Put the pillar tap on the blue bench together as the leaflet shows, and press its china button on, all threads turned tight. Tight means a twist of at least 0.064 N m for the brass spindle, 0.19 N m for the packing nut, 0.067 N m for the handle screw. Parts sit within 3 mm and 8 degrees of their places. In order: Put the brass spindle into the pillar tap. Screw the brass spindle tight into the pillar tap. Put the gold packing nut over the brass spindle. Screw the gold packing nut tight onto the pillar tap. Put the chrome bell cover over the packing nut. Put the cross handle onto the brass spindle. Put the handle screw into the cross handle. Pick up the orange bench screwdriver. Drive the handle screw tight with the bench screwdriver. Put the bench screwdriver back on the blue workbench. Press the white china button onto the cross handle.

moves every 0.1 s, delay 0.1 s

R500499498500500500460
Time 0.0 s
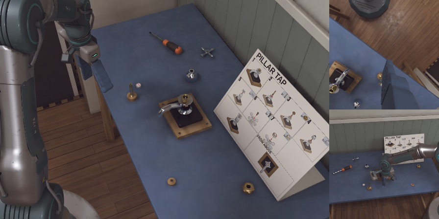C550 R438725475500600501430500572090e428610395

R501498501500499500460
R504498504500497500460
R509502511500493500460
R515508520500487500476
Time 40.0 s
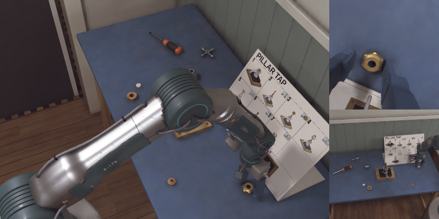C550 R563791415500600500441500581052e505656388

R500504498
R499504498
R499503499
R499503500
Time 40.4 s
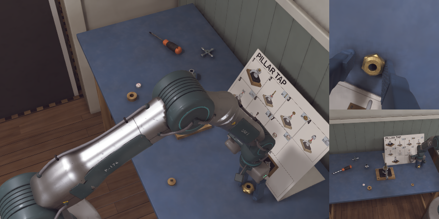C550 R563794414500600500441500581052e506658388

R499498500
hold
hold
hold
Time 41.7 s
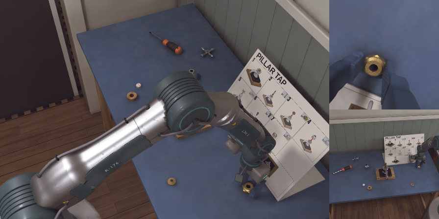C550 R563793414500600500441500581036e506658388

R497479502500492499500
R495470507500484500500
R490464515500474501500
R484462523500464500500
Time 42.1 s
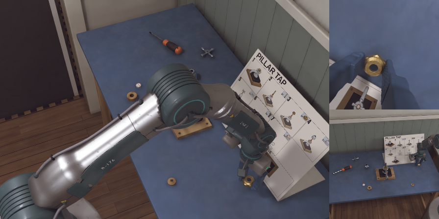C550 R562784416500600500428500569036e503652387

R480463530500456500500
R477465533500453500500
R477470534500452501500
R478473534500451501500
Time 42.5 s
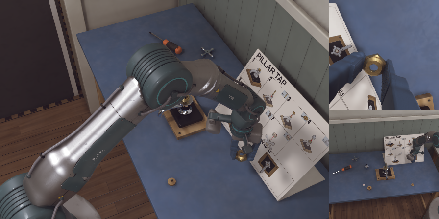C550 R554768430501600500401501510036e494642392

R478476534500450500500
R477478533501451500500
R477479533501451500500
R478480534500451500500
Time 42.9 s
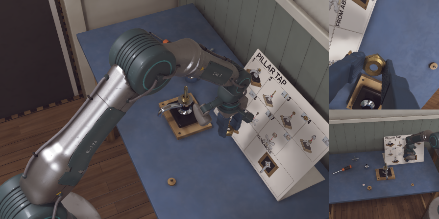C550 R545759445501600500420501439036e486637397

R477482535500451500500
R476482537500451500500
R475483538501451500500
R474484539501451501500
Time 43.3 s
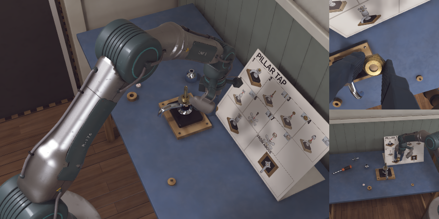C550 R535751461501600500483500401036e479635403

R472487542500452500500
R473491542500457500500
R476498536501466500500
R483506525501476500500
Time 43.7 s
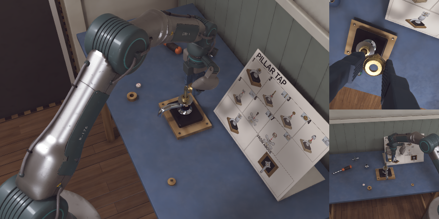C550 R524747479501600499549499413036e472638412

R491512513501486500500
R496515504501494500500
R499511500
R499505498
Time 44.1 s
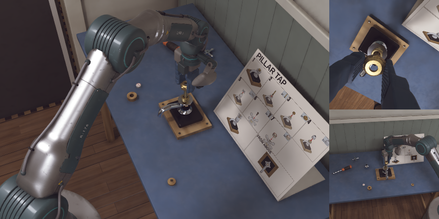C550 R520753485501600500564499423036e471642417

R500501498
R500499499
hold
hold
hold
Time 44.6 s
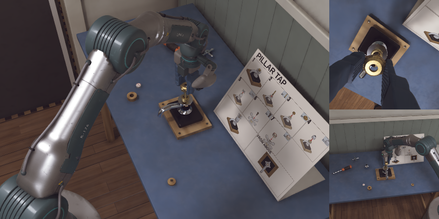C550 R520754485501600500564500423036e471643417

R500501500
R500503500
R500504500
R499503499
R499504498
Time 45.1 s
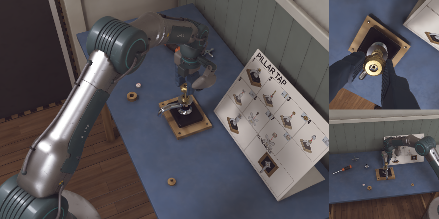C550 R520755485501600500564500423036e471644418

R499504498
R500504499
R500504499
R500504499
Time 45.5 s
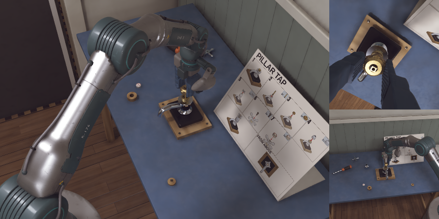C550 R520758485501600500564500423036e472645418

R500504499
R500504499
R500503498
R499503498
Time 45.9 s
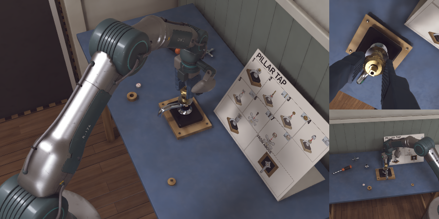C550 R520760485501600500564500423036e472646419

R499504499
R499504499
R500504499
R500504498
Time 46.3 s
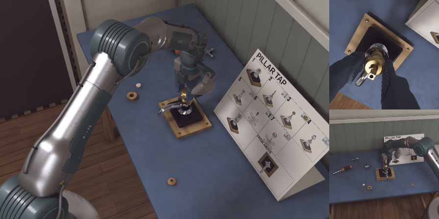C550 R520763485501600500564500423036e473647420

R500504499
R500504499
R499504499
R499504499
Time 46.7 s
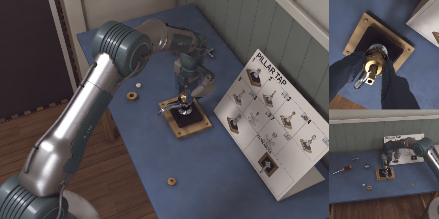C550 R520765485501600500564500423036e473649420

R500503499
R500498499
hold
hold
hold
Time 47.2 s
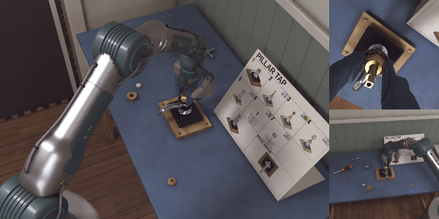C550 R520766485501600500564499423036e473649421

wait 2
R499498499500501500500
R498499497500508500500
R497499496501518500500
R495499495500530501500
R494499495500539501500
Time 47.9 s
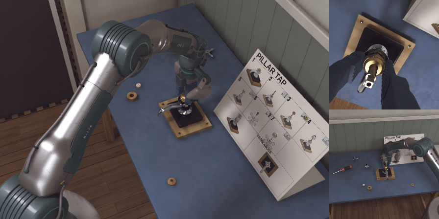C550 R519767485501600500548500412036e473649420

R492499496500547501500
R491499497500553501500
R491499499501555500500
R492499501501555500500
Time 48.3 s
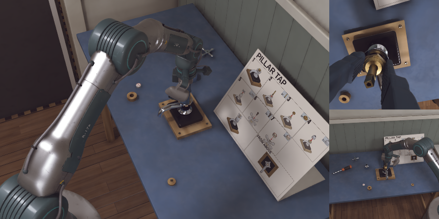C550 R516767484501600500477500403036e472647420

R493499502501554501500
R494499503501554501500
R496499504501555500500
R497499505501555500500
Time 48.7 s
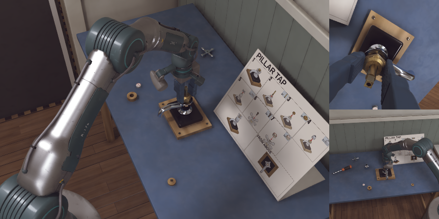C550 R513767487501600500413501451036e470647421

R499499505501555500500
R500499505501555500500
R502499505501556500500
R504499504501556499500
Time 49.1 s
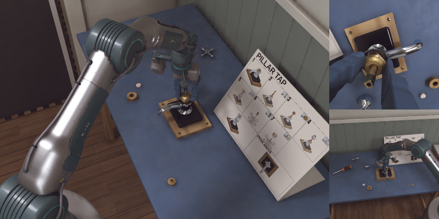C550 R513767490500600500405500531036e470649423

R505499503501555499500
R506499502501555499500
R507499500500555499500
R508499499500556500500
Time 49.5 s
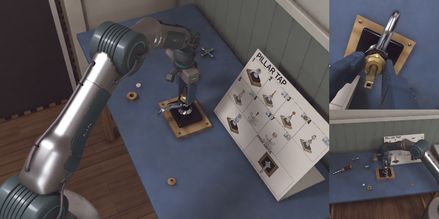C550 R516767493501600501459500591036e471652424

R508499497500556500500
R508499495500555500500
R507499493500555500500
R506499492500555500500
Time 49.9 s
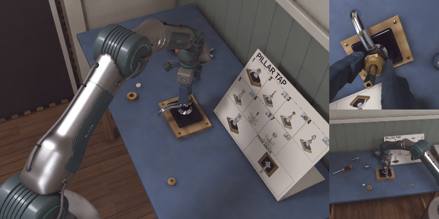C550 R519767493500600501541499591036e473654424

R505499491500555500500
R504499490499555500500
R502499489499555500500
R501499489500553500500
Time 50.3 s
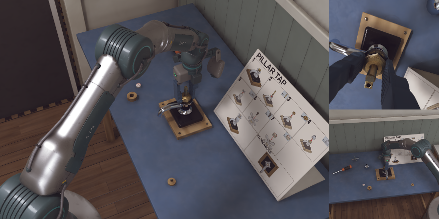C550 R522767490501600501595499531036e474653423

R499499490499547500500
R498499491499538500500
R498499494500521501500
R499499496499507501500
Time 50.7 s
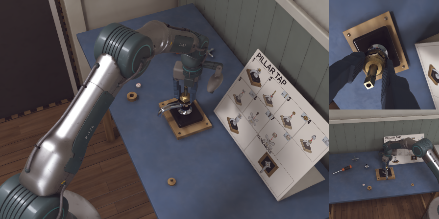C550 R522767487501600501595499468036e474651421

hold
hold
R499499497500499500516
hold
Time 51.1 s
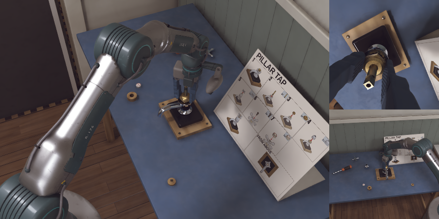C550 R522767487501600501594499465036e474651421

hold
hold
R500498499
R503498499500498500500
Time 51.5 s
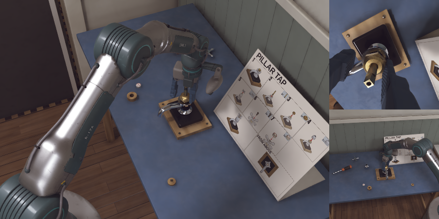C550 R521767487501600500594499466052e474651421

R506498499500494500500
R505499500500486500500
R502499503500476500500
R500498506500466500500
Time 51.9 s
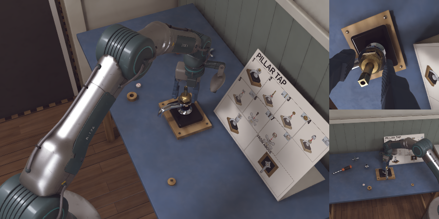C550 R523767487501600500598499481052e475652421

R499498508500458500500
R497499509500452500500
R495499509500448500500
R493499508500446500500
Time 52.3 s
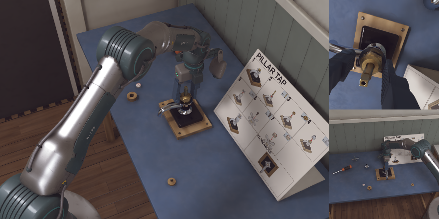C550 R523767491501600500589499545052e475655423

R492498506501446500500
R490499504501446500500
R489499502500446500500
R488498500500446500500
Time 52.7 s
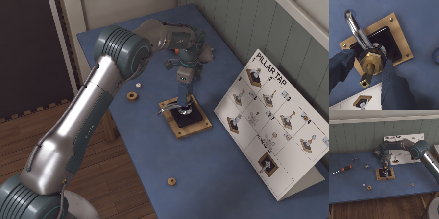C550 R519767494501600500528499596052e473655425

R488498498500446501500
R489498495500446501500
R490499494500446500500
R491499491500446500500
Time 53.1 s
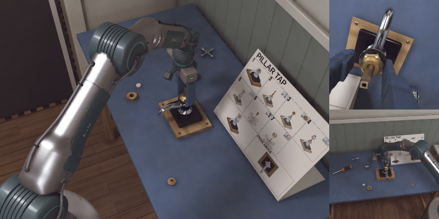C550 R514767494501600500448500586052e470653425

R492498490500446500500
R495498489500446501500
R497499487500446501500
R500499487500446500500
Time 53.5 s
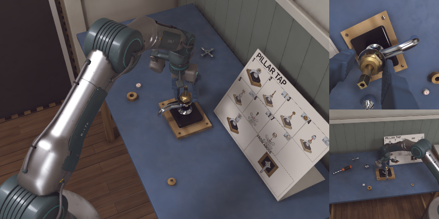C550 R511767490501600501402501520052e469649423

R502498487500446500500
R504498488499446500500
R506498489500447500500
R507498491500446500500
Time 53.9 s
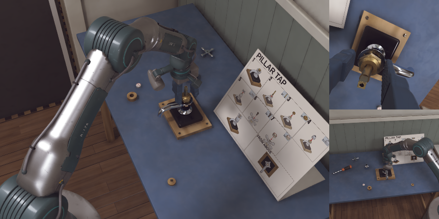C550 R512767485501600501418501442052e469646421

R509498492500447500500
R509499494499454500500
R508499497500461500500
R507499502500463500500
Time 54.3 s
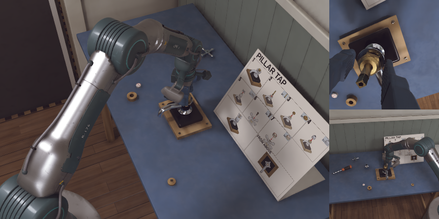C550 R516767482500600500479500402052e471646419

R506498504500466499500
R503499502500480499500
R500499500500493500500
hold
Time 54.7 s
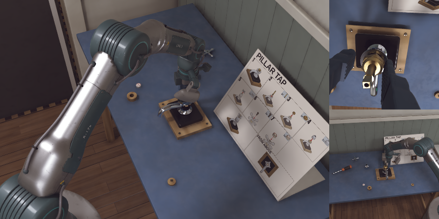C550 R518767484501600500518500402052e473647420

hold
R499498499500501500460
R499498499500501500460
R500498499500500500460
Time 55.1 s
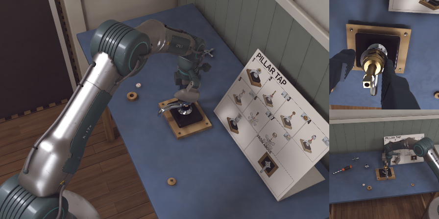C550 R518767484500600500518500402052e473648420

R500499499
R500499498500500500463
hold
R500499498500502500500
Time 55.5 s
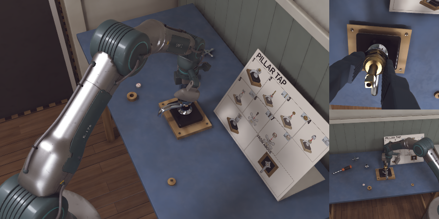C550 R518767484500600500518500402036e473648420

R498499497500509500500
R497499497500518500500
R495499498500530500500
R494499498500540500500
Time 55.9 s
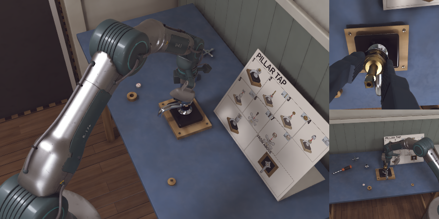C550 R517767484501600500498500400036e472647420

R493499500501548500500
R493499501501553500500
R494499502501555500500
R495499504501555500500
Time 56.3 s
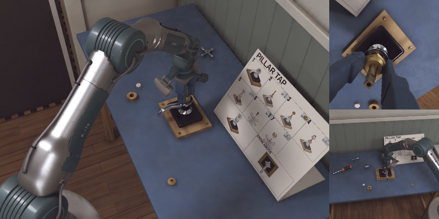C550 R514767486501600500431501427036e471647421

R496499504501556500500
R498499505501556500500
R500499505501556500500
R501499505501556500500
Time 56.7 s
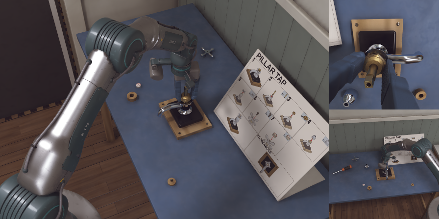C550 R513767489501600500400501502036e470648422

R503499504501556500500
R505499503501556500500
R506499502500556500500
R507499501500556499500
